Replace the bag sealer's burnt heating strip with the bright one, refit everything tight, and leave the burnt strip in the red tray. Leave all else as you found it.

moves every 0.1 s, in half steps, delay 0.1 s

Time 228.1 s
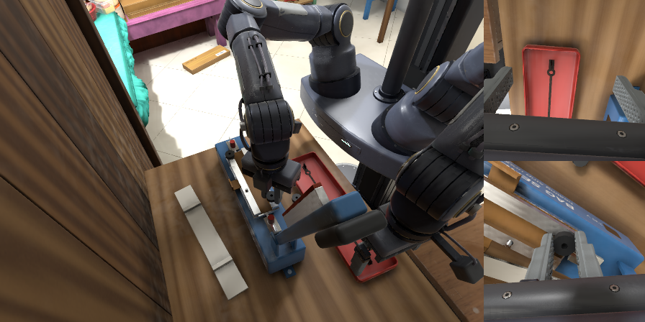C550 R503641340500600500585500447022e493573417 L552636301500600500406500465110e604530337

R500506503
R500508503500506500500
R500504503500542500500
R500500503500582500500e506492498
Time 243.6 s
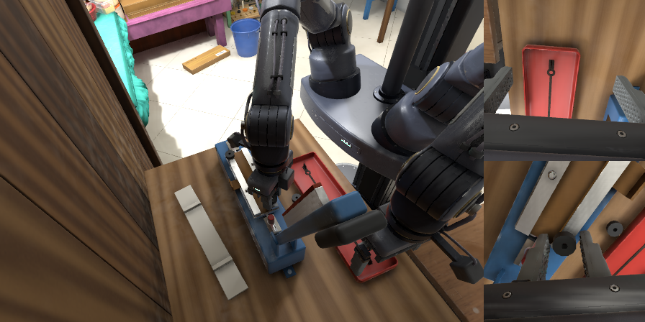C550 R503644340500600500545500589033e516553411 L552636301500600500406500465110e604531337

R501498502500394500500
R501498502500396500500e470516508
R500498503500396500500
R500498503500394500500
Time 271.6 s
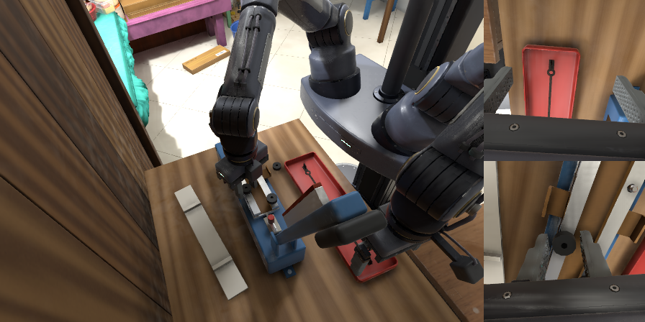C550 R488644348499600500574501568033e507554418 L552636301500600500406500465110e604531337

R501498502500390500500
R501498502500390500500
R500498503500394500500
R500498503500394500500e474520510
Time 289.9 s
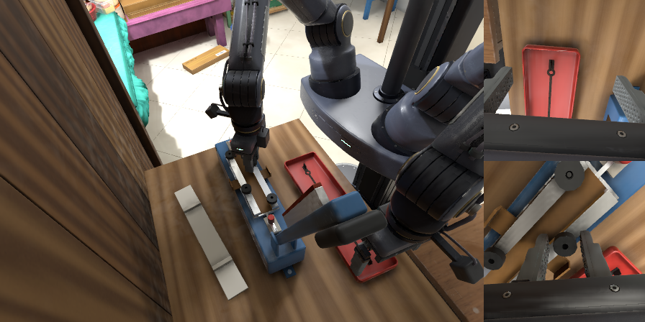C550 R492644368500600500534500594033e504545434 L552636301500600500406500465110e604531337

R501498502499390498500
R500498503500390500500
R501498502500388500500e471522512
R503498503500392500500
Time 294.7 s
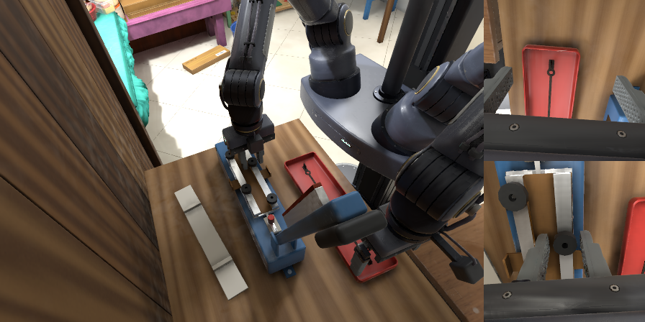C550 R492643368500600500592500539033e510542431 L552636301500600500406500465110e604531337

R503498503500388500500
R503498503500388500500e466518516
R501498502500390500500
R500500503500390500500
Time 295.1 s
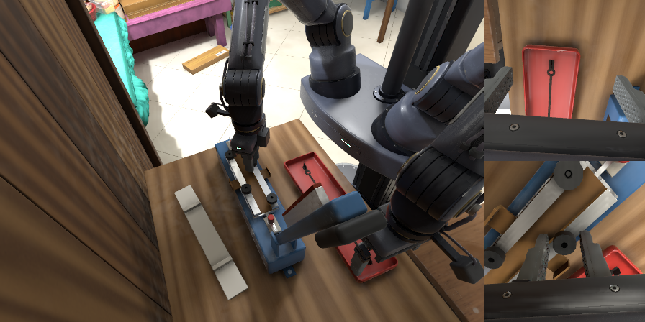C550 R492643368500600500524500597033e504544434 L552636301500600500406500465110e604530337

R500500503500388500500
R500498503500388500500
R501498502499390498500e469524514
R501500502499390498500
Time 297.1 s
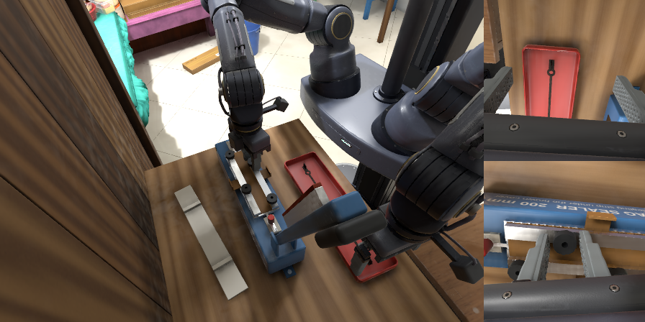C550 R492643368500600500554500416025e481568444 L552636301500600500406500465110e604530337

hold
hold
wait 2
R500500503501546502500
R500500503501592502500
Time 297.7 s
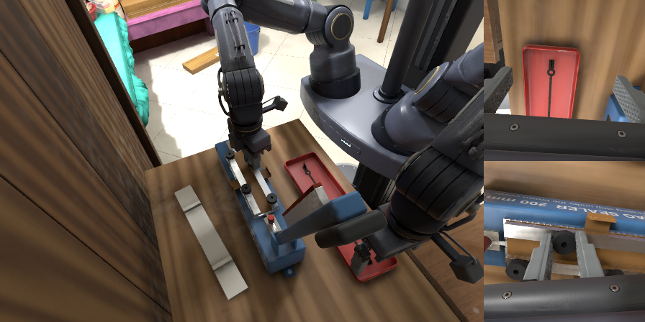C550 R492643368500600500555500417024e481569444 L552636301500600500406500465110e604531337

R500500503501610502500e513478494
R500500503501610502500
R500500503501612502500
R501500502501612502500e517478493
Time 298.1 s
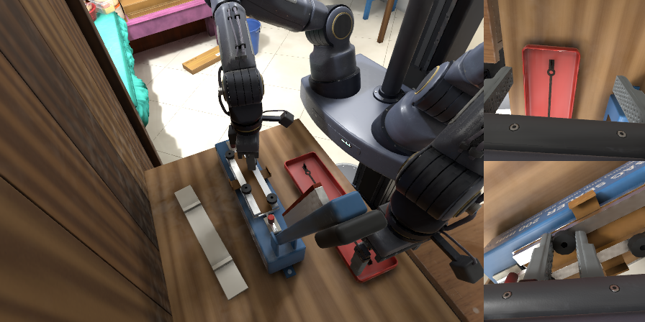C550 R492643368500600500484500401024e484564443 L552636301500600500406500465110e604531337

R501500502500612500500
R501500502502610499500
R501500502502610499500
R501500502500612500500e518480490
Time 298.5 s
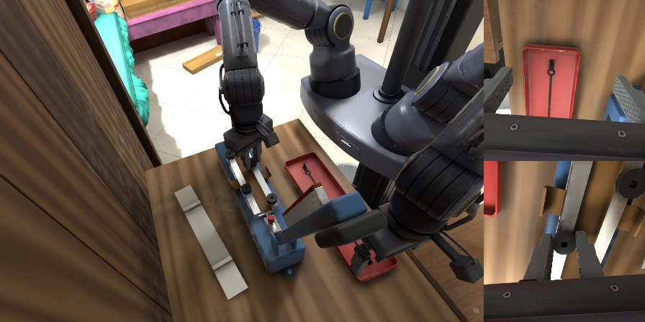C550 R492643368500600500422500437024e488558442 L552636301500600500406500465110e604531337

R501500502500610500500
R500500500500612500500
R498500501500612500500
R498500501500612500500
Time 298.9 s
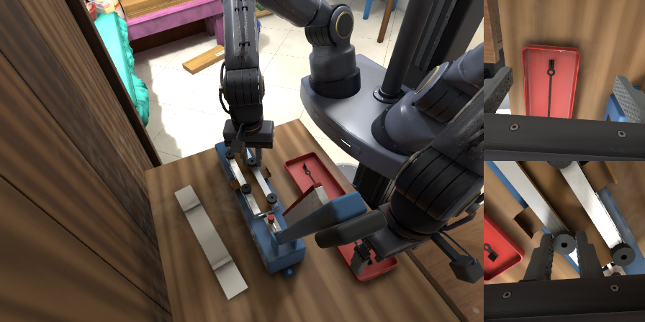C550 R492643368500600500403500525024e493553440 L552636301500600500406500465110e604531337

R498500501500610500500e521484487
R498500501500610500500
R498500501500610500500
R498500501500610500500
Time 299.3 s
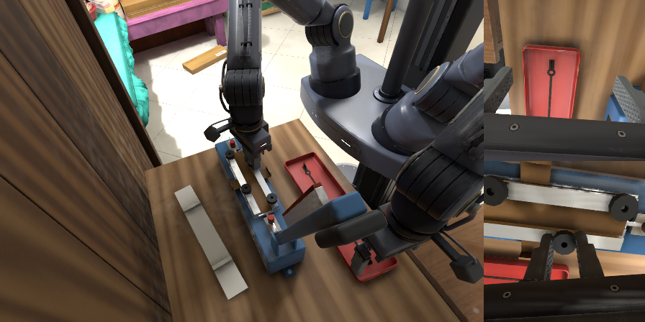C550 R492643368500600500454500589024e498549438 L552636301500600500406500465110e604531337

R498500501500612500500e524486485
R498500501500612500500
R500500503501610502500
R500500503501610502500
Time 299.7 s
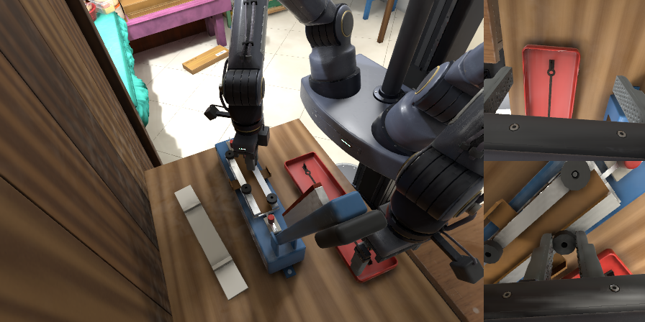C550 R492643368500600500535500594024e504545435 L552636301500600500406500465110e604531337

R500500503501612502500
R500500503500606500510e524492485
R500500503500568500509
R500500503500520500500
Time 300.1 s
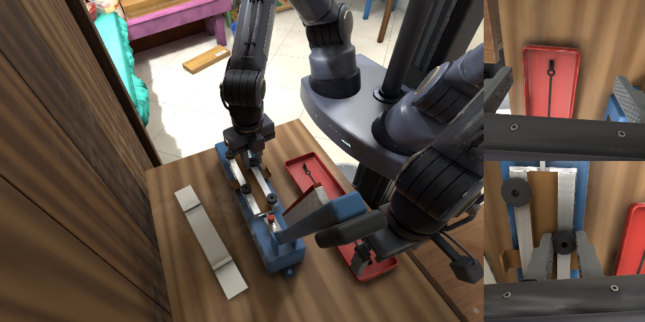C550 R492643368500600500593500538024e511542431 L552636301500600500406500465110e604531337

R500500503500464500500
R500500503500416500500
R501498504500394500500
R503498503500390500500
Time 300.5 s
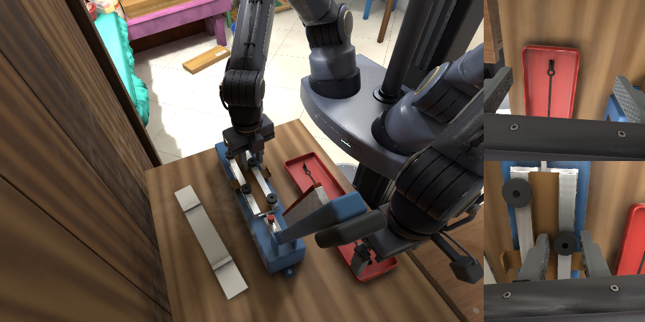C550 R492644368500600500583500555033e509542432 L552636301500600500406500465110e604531337

R501498502500390500500e465518515
R501500502500392500500
R500500503500392500500
R501498502500392500500
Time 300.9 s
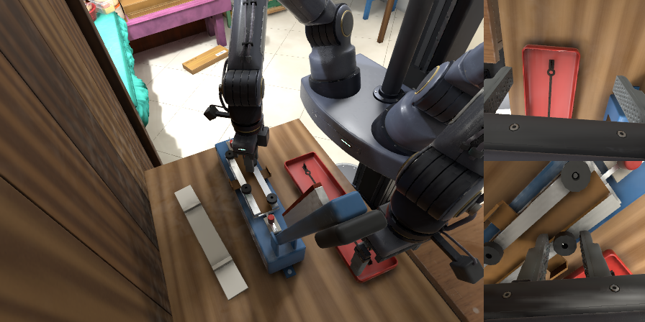C550 R492644368500600500516500599033e502546435 L552636301500600500406500465110e604530337

R501498502500392500500e471522512
R500500503500390500500
R500500503500390500500
R503498503500390500500
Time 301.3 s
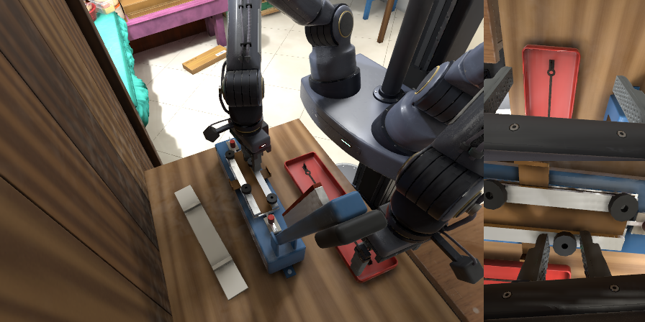C550 R492644368500600500440500580033e497550438 L552636301500600500406500465110e604530337

R503498503500392500500e474526512
R500498503500390500500
R500500503500390500500
R501500502500392500500
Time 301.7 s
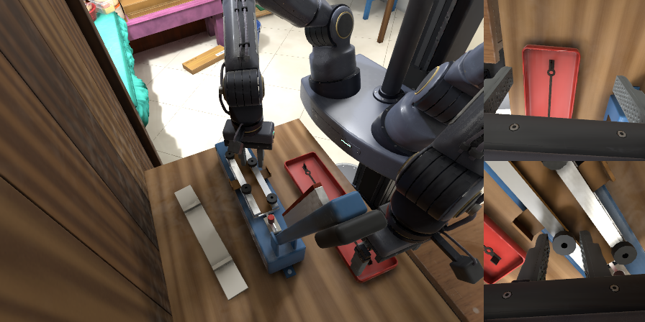C550 R492644368500600500402500520033e491555441 L552636301500600500406500465110e604531337

R501498502500392500500
R501498502500390500500e475530508
R501500504500390500500
R500500503500390500500
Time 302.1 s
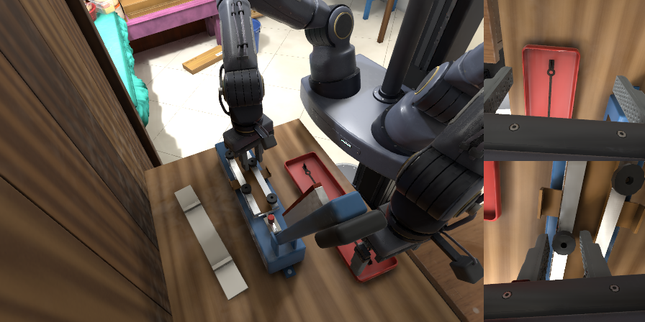C550 R492643368500600500418500443033e487560442 L552636301500600500406500465110e604531337

R501498502500394500500
R501498502500394500500e483528505
R501500502499392498500
R500500503499390498500
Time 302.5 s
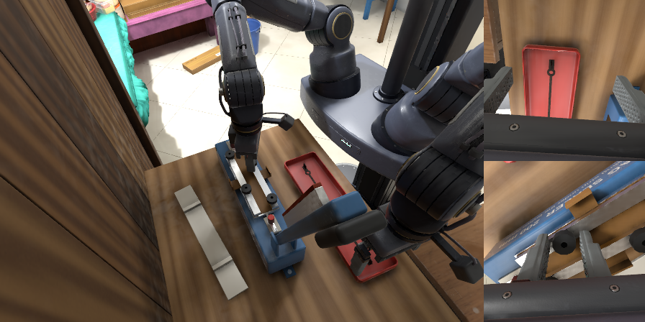C550 R492643368500600500496500400033e483565443 L552636301500600500406500465110e604531337

R501498502500392500500
R501498502500400500479e487526501
R503500503500434500500
R500500503498470501500
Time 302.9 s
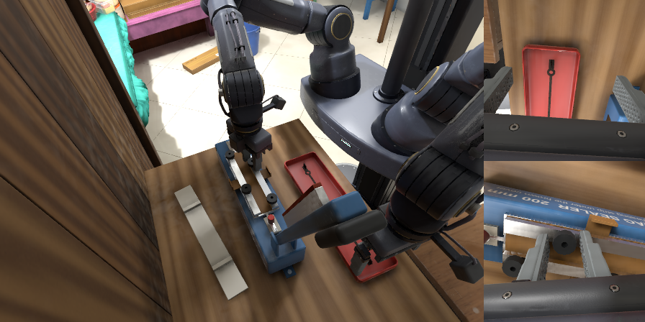C550 R492643368500600500562500422033e480571444 L552636301500600500406500465110e604531337

hold
R500498503500498500500
hold
hold
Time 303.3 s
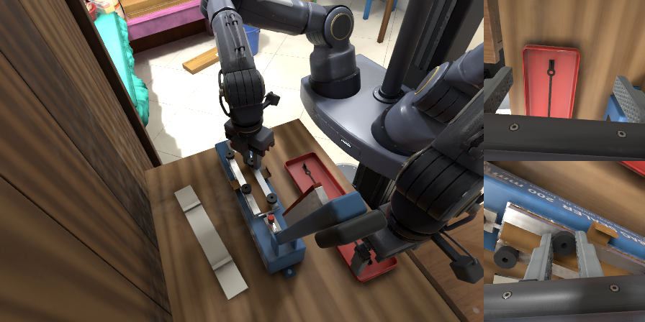C550 R492644368500600500578500438023e480572444 L552636301500600500406500465110e604531337

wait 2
R500498503500546500500
R500498503500592500500
R500498503500608500500e510480496
R500498503500610500500
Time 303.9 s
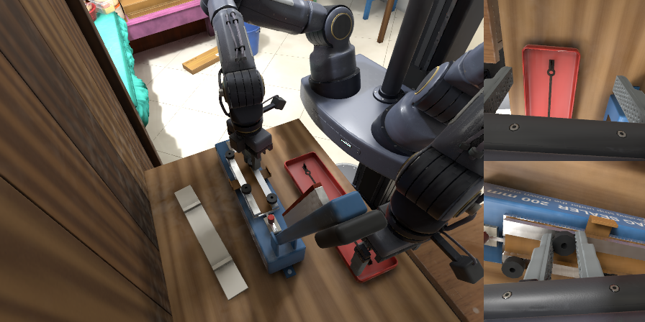C550 R492644368500600500554500416023e481569444 L552636301500600500406500465110e604531337

R500498503500608500500
R500498503500610500500e514476495
R500498503500610500500
R500498503500608500500
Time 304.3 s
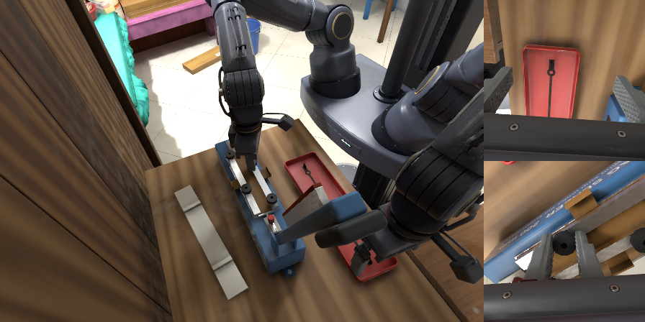C550 R492644368500600500485500401023e484564443 L552636301500600500406500465110e604530337

R500498503501610502500e517478493
R500498503501608502500
R500498503500608500500
R500498503500610500500
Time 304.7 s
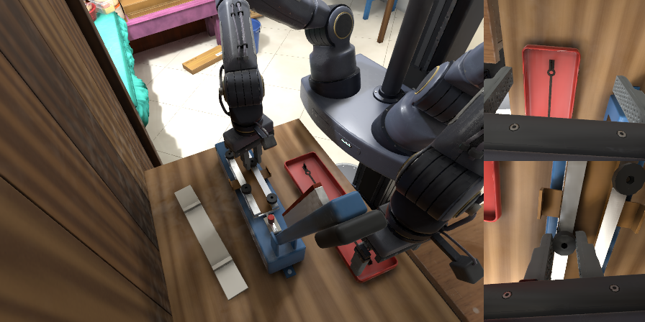C550 R492644368500600500412500452023e488559442 L552636301500600500406500465110e604531337

R500498503500610500500
R500498503500610500500e520482490
R500498503500608500500
R500498503500608500500
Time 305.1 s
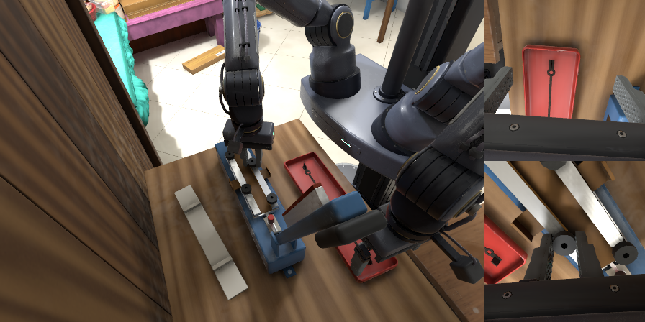C550 R492644368500600500405500531023e493553440 L552636301500600500406500465110e604531337

R500498503500610500500
R500498503500606500500e521484487
R498498501500582500500
R500498503500556500500
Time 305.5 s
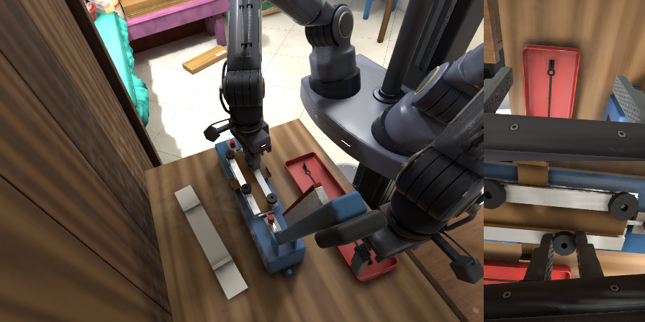C550 R492644368500600500457500590023e498549438 L552636301500600500406500465110e604531337

R500498503500548500500
R500498503500544500500
R500498503500542500500
R500498503500544500500
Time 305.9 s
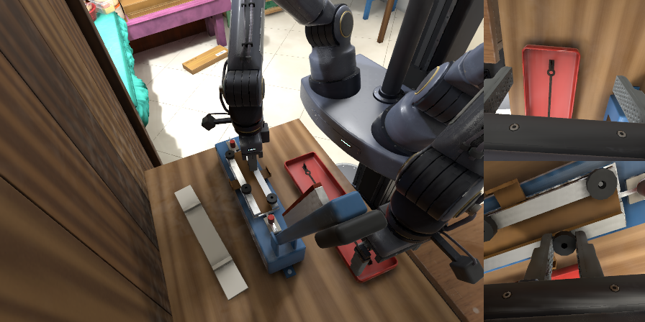C550 R492644368500600500494500600023e501547436 L552636301500600500406500465110e604531337

R500498503500544500500
R500498503500544500500
R500498503500544500500
R501498502500544500500
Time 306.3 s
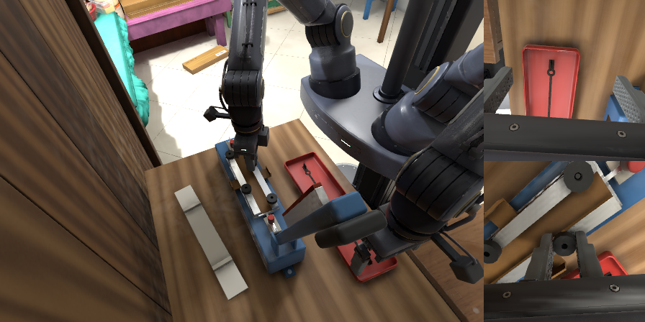C550 R492644368500600500523500597023e503545435 L552636301500600500406500465110e604531337

R501498502500544500500e506496495
R501498502500542500500
R501498502500532500500
R501498502500522500500
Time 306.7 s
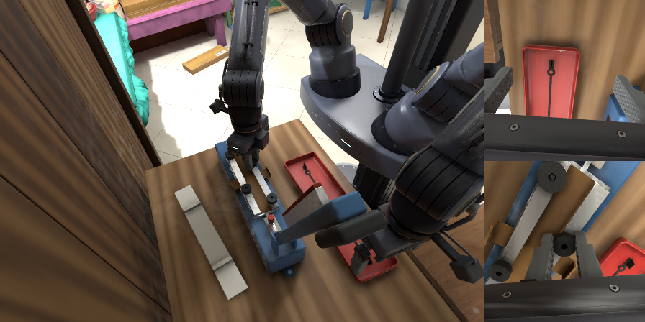C550 R492644368500600500553500585022e505544434 L552636301500600500406500465110e604531337

R501498502500490500500
hold
hold
hold
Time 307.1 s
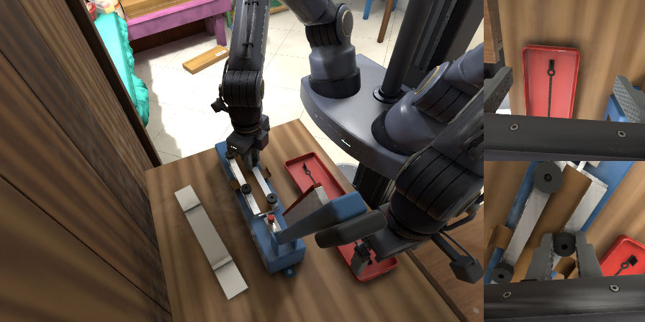C550 R492644368500600500557500582022e505544434 L552636301500600500406500465110e604531337

hold
R501498502500498500538
hold
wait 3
R500500503500500500500
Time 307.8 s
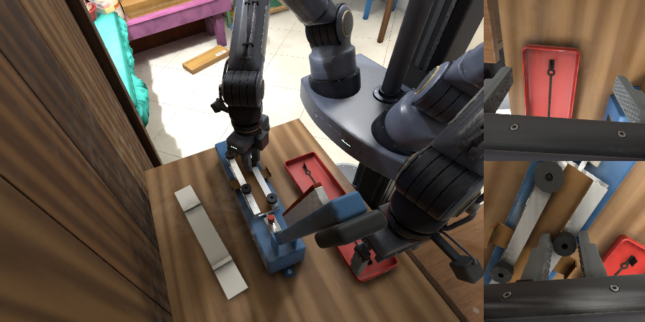C550 R492644368500600500556500583028e505544434 L552636301500600500406500465110e604531337

hold
hold
R501490504
R501472504
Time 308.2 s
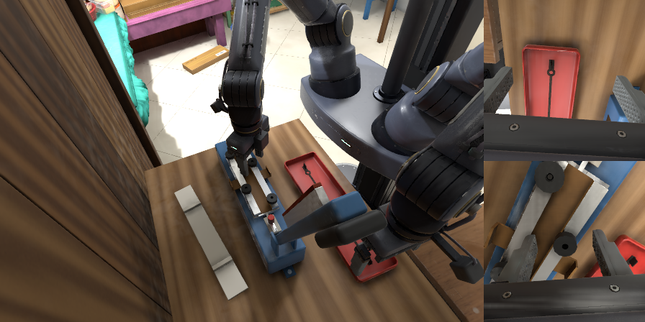C550 R492644368500600500556500583060e505544434 L552636301500600500406500465110e604531337

R504450507500496500500
R512430516500492500500
R522426534500478500540
R535434557500460500540
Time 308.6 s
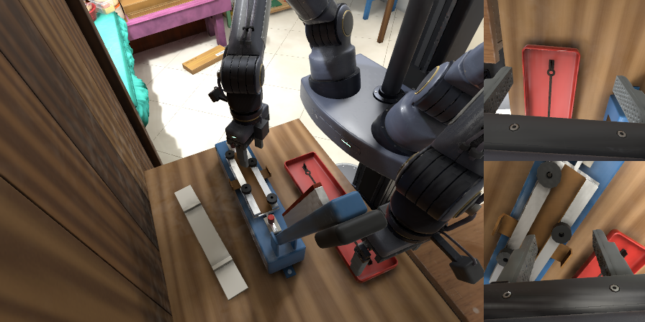C550 R492636369500600500554500584060e508540438 L552636301500600500406500465110e604531337

R545452575500438500540
R550468581500418500540
R553478587500402500527e516480587
R554480588500392500500
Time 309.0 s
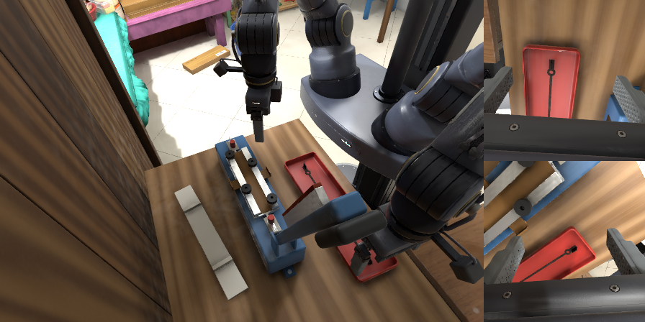C550 R501624381500600500521500598090e513532454 L552636301500600500406500465110e604531337

R553482587502390499500
R553482584502392499500
R549484577502402499500
R544486568502418499500
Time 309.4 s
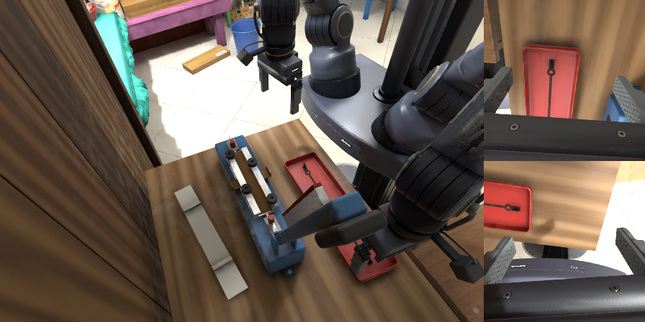C550 R513619402500600500436500577110e521528473 L552636301500600500406500465110e604531337

R535490555502440499500
R527490543500460500500
R517494528500478500500
R508498512
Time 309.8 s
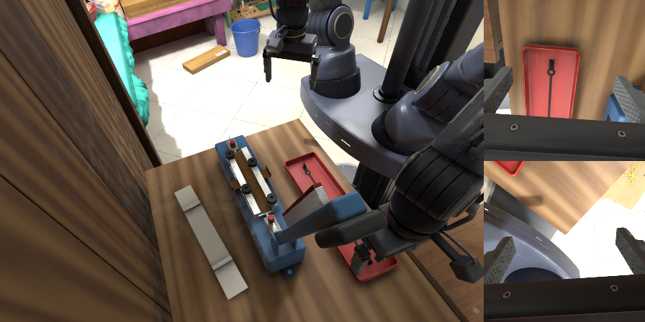C550 R521617414500600500408500539110e532526485 L552636301500600500406500465110e604531337

hold
R501498502
hold
hold
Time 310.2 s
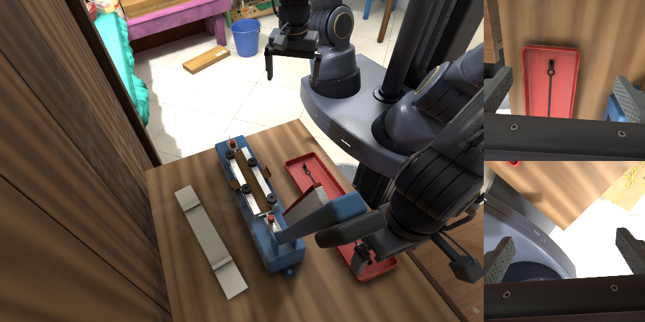C550 R522617415500600500407500536110e534526486 L552636301500600500406500465110e604531337

hold
hold
hold
hold
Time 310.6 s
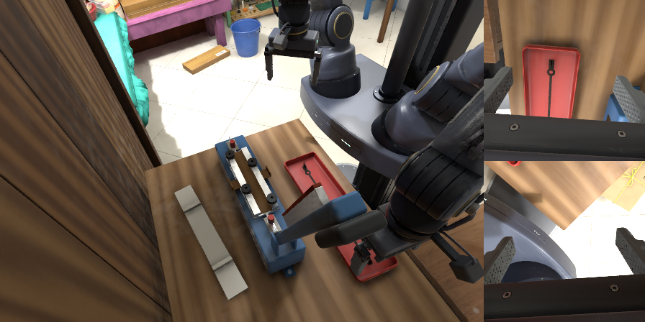C550 R522616415500600500407500536110e534526486 L552636301500600500406500465110e604531337

hold
hold
hold
hold
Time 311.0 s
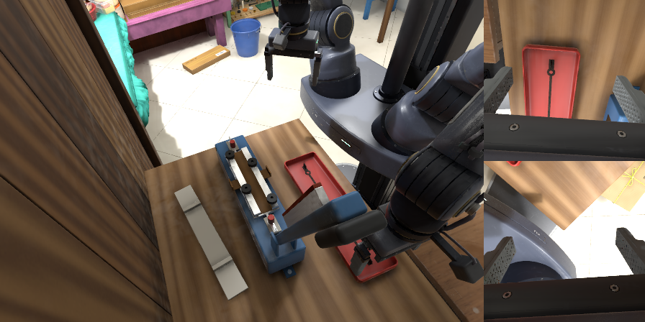C550 R522616415500600500407500536110e534526486 L552636301500600500406500465110e604531337

done
